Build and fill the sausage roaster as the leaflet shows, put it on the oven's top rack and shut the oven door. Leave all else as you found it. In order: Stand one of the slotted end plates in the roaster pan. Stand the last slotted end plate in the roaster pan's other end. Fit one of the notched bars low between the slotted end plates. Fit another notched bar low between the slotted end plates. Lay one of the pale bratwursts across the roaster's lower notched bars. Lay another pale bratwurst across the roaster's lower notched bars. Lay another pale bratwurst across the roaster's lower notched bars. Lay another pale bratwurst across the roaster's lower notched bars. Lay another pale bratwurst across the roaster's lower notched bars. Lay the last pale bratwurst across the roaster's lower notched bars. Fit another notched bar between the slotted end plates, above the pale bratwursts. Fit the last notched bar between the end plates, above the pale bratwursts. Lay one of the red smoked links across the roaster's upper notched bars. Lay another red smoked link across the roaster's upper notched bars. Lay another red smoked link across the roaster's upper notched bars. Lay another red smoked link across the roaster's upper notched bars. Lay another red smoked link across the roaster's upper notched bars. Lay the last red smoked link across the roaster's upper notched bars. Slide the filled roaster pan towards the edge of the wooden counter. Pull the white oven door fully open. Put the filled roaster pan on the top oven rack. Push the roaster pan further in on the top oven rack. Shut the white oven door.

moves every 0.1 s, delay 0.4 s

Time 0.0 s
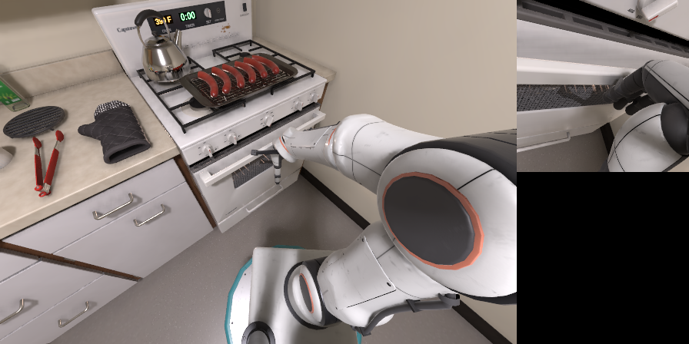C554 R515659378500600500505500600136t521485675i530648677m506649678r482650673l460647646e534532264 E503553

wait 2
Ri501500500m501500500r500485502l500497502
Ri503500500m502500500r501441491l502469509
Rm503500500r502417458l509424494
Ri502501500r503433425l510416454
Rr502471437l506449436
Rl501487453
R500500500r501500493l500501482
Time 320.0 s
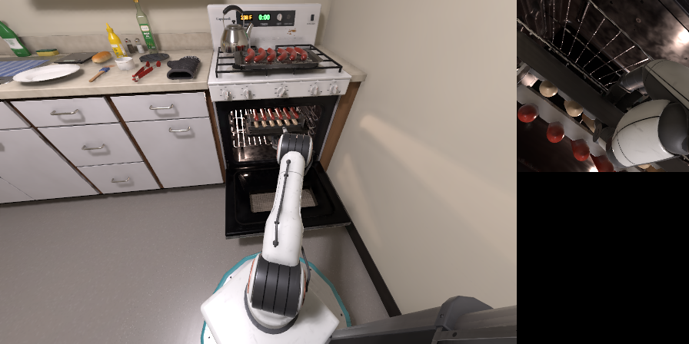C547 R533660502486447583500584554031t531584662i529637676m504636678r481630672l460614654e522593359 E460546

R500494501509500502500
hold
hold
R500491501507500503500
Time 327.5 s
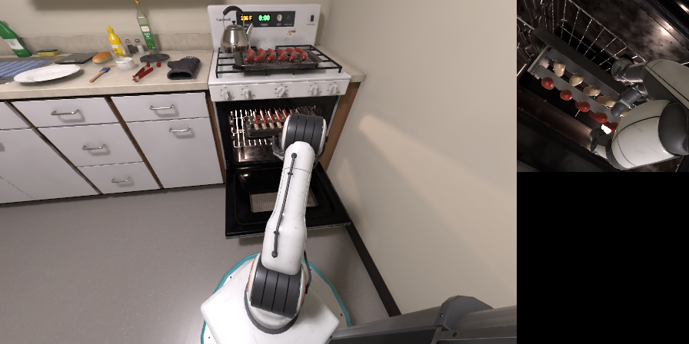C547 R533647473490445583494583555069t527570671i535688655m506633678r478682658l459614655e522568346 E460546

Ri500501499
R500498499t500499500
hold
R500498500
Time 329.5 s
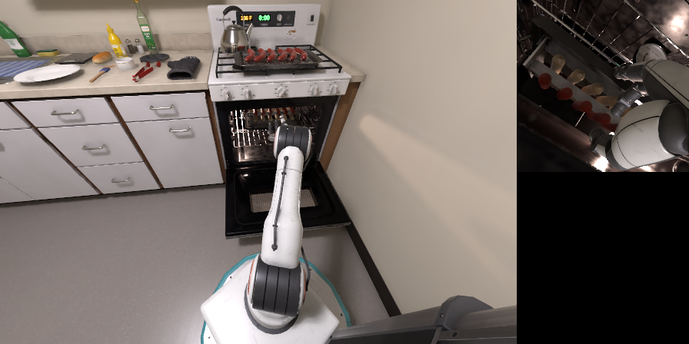C547 R529644509489449586495586550069t527569672i534685657m506633678r478689653l459614655e518584356 E460546

Rt500501500i504505496r502499501
Rt500501499r502499501
R501499497i502502498
R503498482t500499500i499498502r500499500
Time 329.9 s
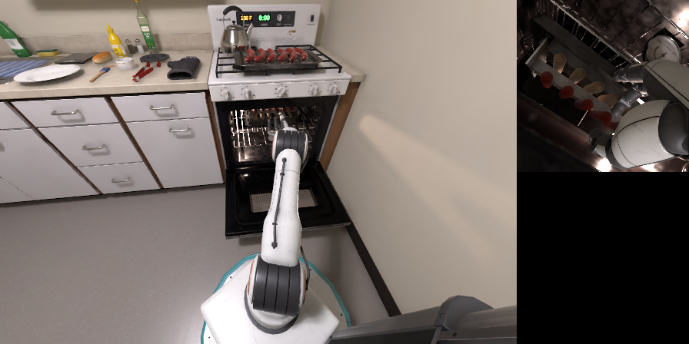C547 R528644514490449585495586551069t527569672i534686656m506633678r477690653l459614655e518588358 E460546

R505498465i498497503m500501500r499500500l500501500
R507500454500500500500t498481504i496488509m500505500r501485509l501506500
R509504451499500500500t497468505i495478516m500511500r503478513l501512500
R511513451498500499500t497464505i496474516m499514500r503476512l501514499
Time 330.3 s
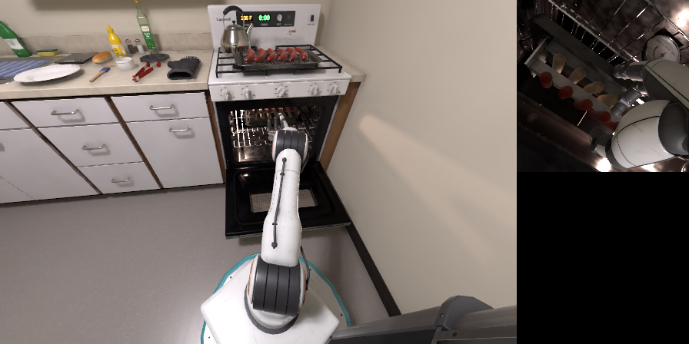C547 R529643508490449585494586551070t527570671i537689653m506633678r478689654l459614655e518585357 E460546

R512520454497500499500t497461502i497479511r502479509
R515524454496500499500t498467500i499487506m500503500r501485505
R517522455496500499500t498478499i499492503m500498500r501491503
R519521454496500499500t499490499m500497499r501496501
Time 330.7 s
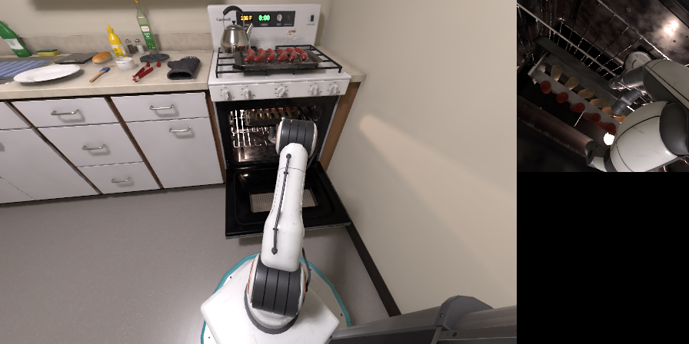C547 R532646491490452587495588548093t524540677i532664670m506644678r481667667l460627654e520572349 E460546

R519519454496499499500m500496500
R520519454495499499500m500496500r500498501
R520519455495500499500t500499500i500499500m500496500
R520519453495500499500m500496500
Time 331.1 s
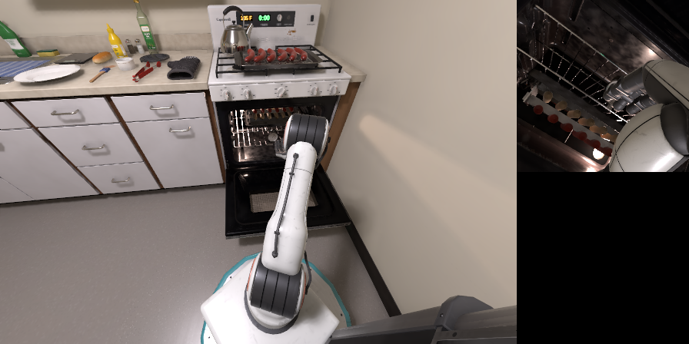C547 R539657471490459591496591541120t521507677i530650676m506646678r482652672l461630654e525567344 E460546

R520519454495500499500i500498501m500496500
R520519454495500500500i500497501m500496500
R519519455496500500500i500496501m500495500
R519519455495500499500i500496501m500495500
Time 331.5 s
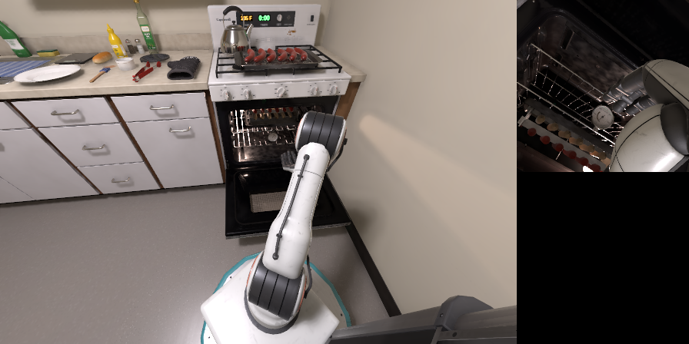C547 R548666451489467594497594533118t521506676i530648677m506641678r482650673l461630654e532563338 E460546

R520520454495500499500i500497500m500496500r500499500
R520519455495500499500i500496500m500496500r500498500
R519519455495500499500i500496500m500496500r500496500
R519519454495500499500i500496500m500495500r500496500
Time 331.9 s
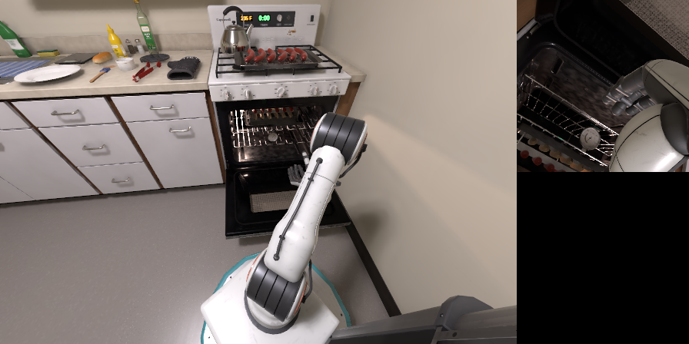C547 R558676429488476596497597524112t521505676i530644678m506634678r482650673l461630654e540562331 E460546

R519520455494500499500i500496500r500496500
R519521456494501499500i500496500r500496500
R519523457494501499500i500496500r500496500
R518527459494500500500i500496500r500496500
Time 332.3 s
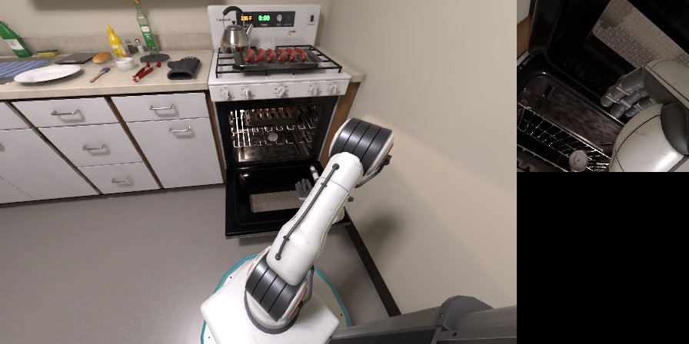C547 R567685410488484598499599516107t521505676i530638678m506629678r482645673l461630654e550562324 E460546

R517531462493500500500i500496500r500496500
R516534465492500499500i500496500r500496500
R515537468492500498500i500496500r500495500
R514540470492501499500r500495500
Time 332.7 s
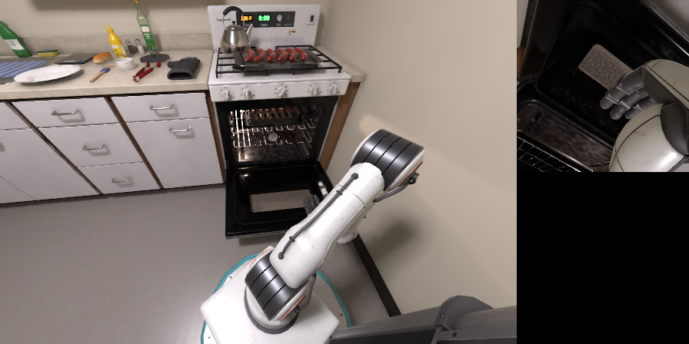C547 R574695394488492599499600508104t521505676i530633678m506628678r482640673l461630654e560565316 E460546

R513541473492501499500r500496500
R512541476492501499500r500496500
R509541481492501499500r500496500
R505541489r500496500
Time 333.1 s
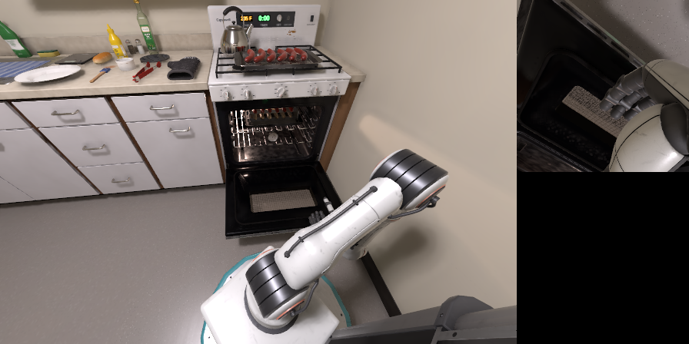C547 R581712379488503599501600497101t521505676i530628678m506628678r482634673l461630654e571574310 E460546

R502540496497501500500
R500538500
R499534503
R498526510
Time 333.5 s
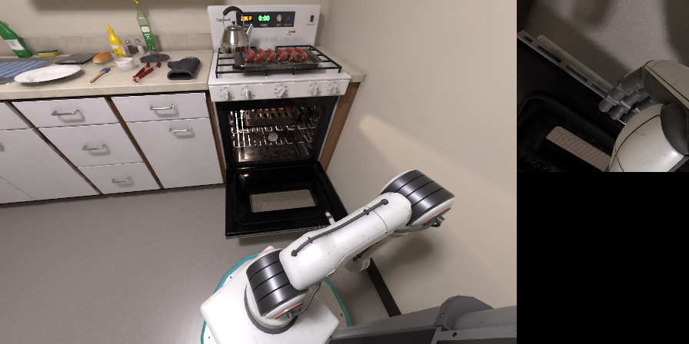C547 R586730371488512599502599488101t521505677i530628678m506628678r482629673l461630654e580587308 E460546

R497517517
R496507522
R497500524
R497495521
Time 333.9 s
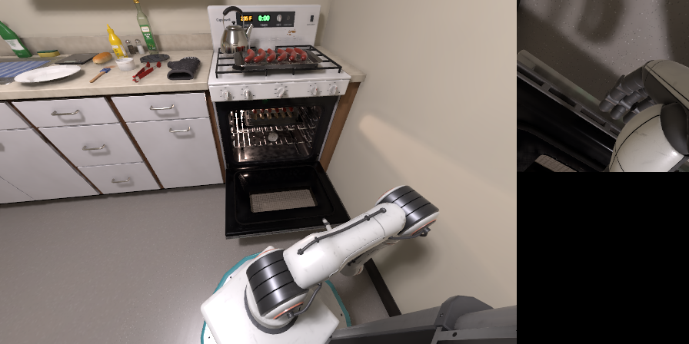C547 R585746373488512599502599488101t521505677i530628678m506628678r482628673l461630654e583601312 E460546

R498493516
R499495508
hold
Ri500498500
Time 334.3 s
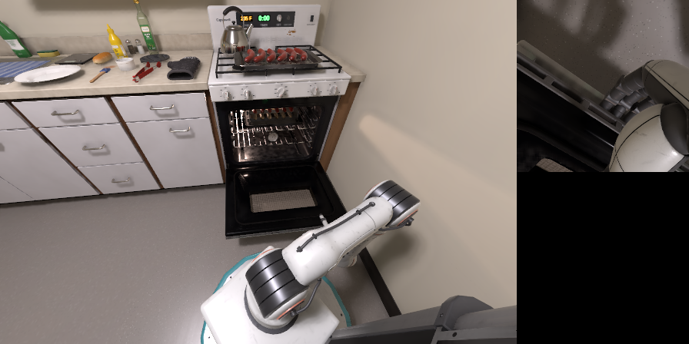C547 R584747383489513598502599487101t521505677i530628678m506628678r482628673l461630654e580602320 E460546

Ri500497500m500497500r500498500
R500496501500500500500r500497500
R500487500i500496500
R500476500i500495501m500496500l501498501
R500469500i500492501m500493500r500494500l501496502
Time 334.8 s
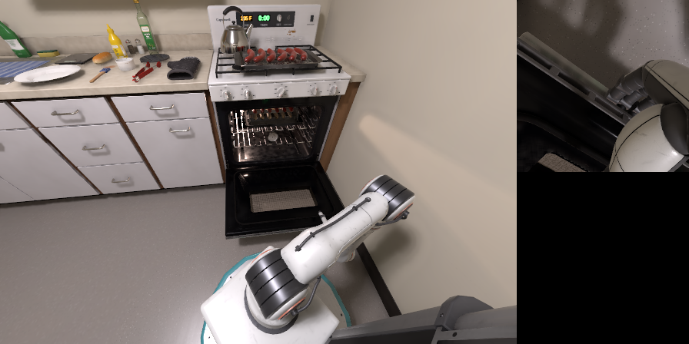C547 R584746385488514598502599486103t521505677i530630678m506630678r482630673l460632653e578601322 E460546

R500465501i500491501m500491500r500492500l501495502
R500460503i500490501m500490500l501494502
R500455505i500489501m500490500r500491500
R500452506i500489501m499489500
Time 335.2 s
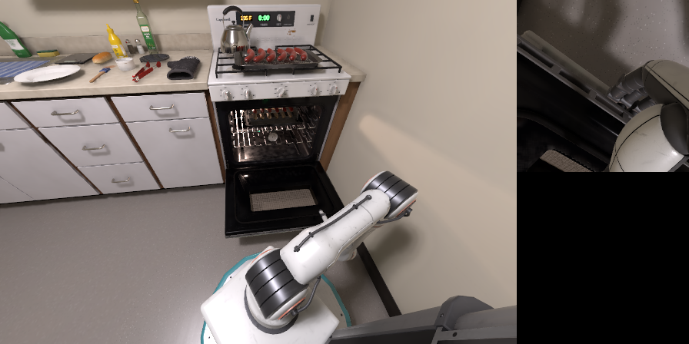C547 R584737384489514598503599486106t521505676i530633677m506633678r482633672l461633653e576594321 E460546

R499450508i500489501r500492500l500496501
R499450510i500489500m500489499r500492500l500498501
R499451511i500489500
R499452513m500490499l500501500
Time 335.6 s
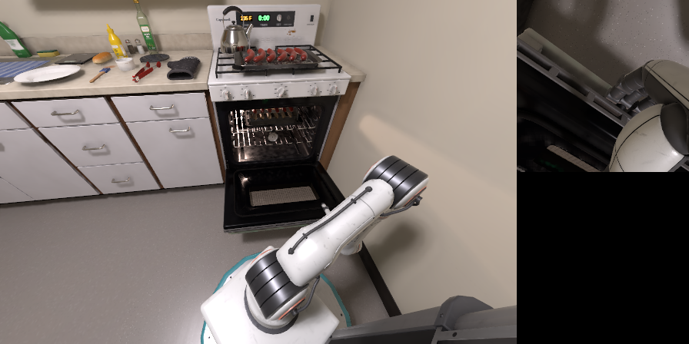C547 R584722386489515598503599485104t521505676i530630678m506630678r482630672l461629654e569577318 E460546

R498452514r500495501l499503499
R498453516i500491501r500496501
R498454518
R498455520r500497500
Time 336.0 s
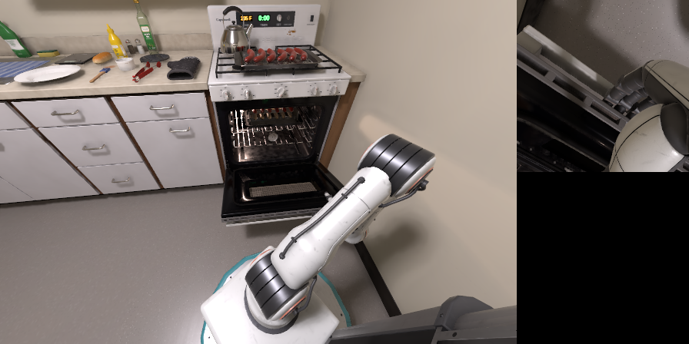C547 R583701390489515598502599485101t521505677i530627678m506627678r482626672l461628655e557561313 E460546

R498456521i499493500r500499500
R497456523m500493499
R497456525m500494499r501500500
R497458527r501501500
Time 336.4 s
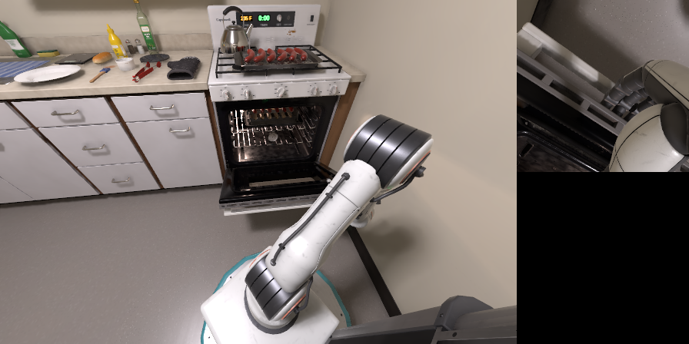C547 R582682397489515598502599485099t521505677i530626678m505626678r482625673l461629654e544549308 E460546

R497460528i500494500m500495500r500502500
R497460529r500503500
R497460530i500495500m501496500
R496461531
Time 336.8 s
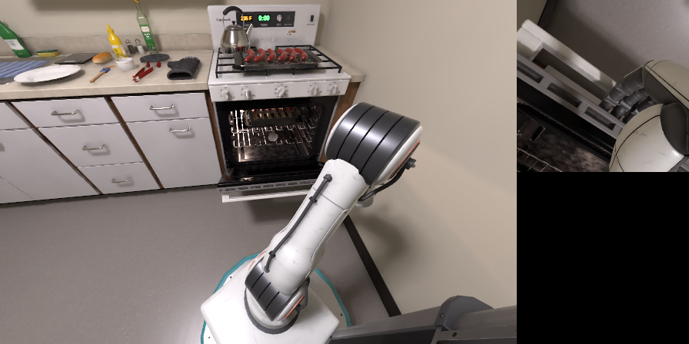C547 R581665407489515598502599485099t521505677i530626678m505626677r483625673l461629654e533543304 E460546

R496462533i500495501
R496463534501499500500m500496500
R496464535500499500500
R496466537499500499500i500496500m500497500
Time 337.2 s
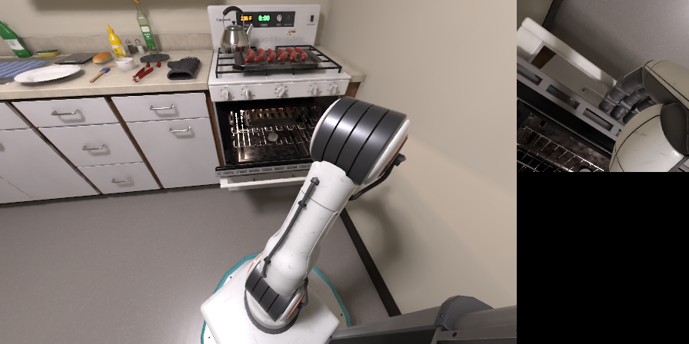C547 R580648419489516598502599484099t521505677i530626678m506626678r483628673l461629654e526540302 E460546

R496469538498500499500i500497500m500498500
R496472538497500500500
R496474537497500499500i500499500m500500501
R495477536498500499500i499500500
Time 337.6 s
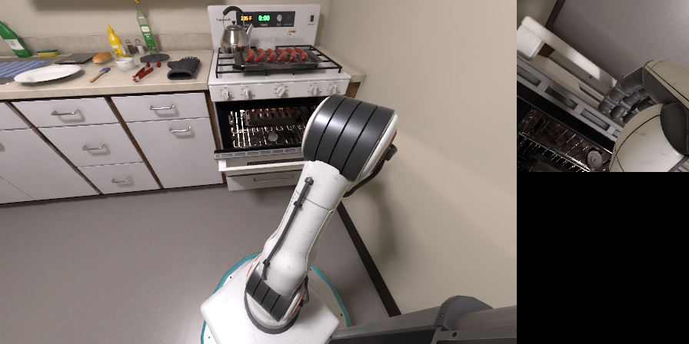C547 R578633434488518598502598482098t521505677i530625679m506625678r483628673l461629654e524540304 E460546

R495481535499500500500m500501500
R496483534499500500500i500502499m500502499
R496484533499500499500i501503499
R496486530499500499500i501503500m500505500
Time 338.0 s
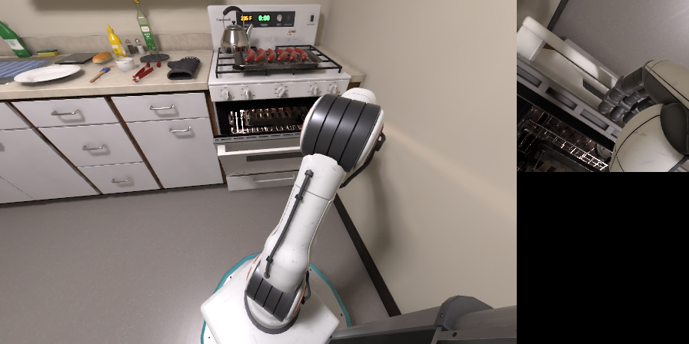C547 R576622452488525596503597475098t521505676i529624678m506625679r483628673l461629654e525544312 E460546

R496489526m500506500
R497495515m500508500
R499499505501500500500
Rm500501500
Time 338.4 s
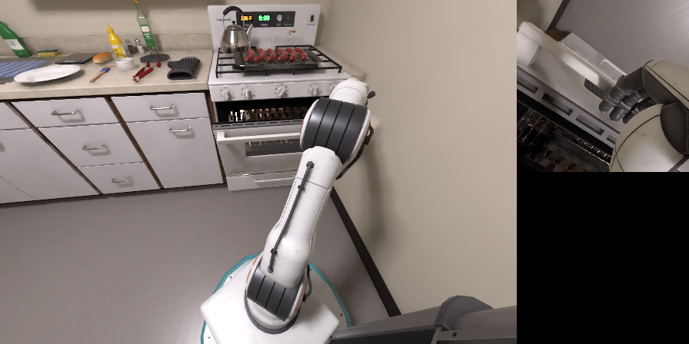C547 R575615465488527595503596473098t521505677i530627678m506622678r483628673l461629654e528549322 E460546

Rm500498500
R500499496
R501498486
R503496474
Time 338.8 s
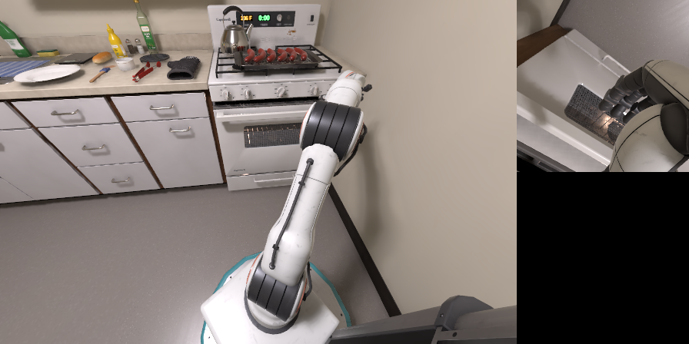C547 R574614469488528595503596473102t521505676i530627678m506629678r483628673l461629654e528551325 E460546

R504495464
R505496460
R504496459
R504496461
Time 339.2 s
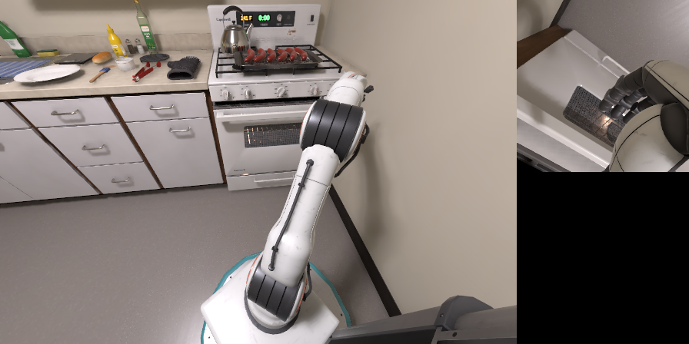C547 R575614463488527596503596473101t521505676i530627678m506628678r483628673l461629654e527548320 E460546

R504496467
R503497475
R501499487
hold
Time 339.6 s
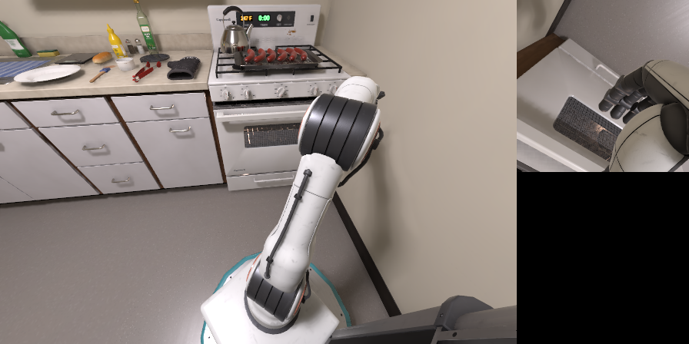C547 R577612446489527596503596474101t521505676i530627678m506628678r483628673l461629654e523541307 E460546

hold
R499499500
hold
hold
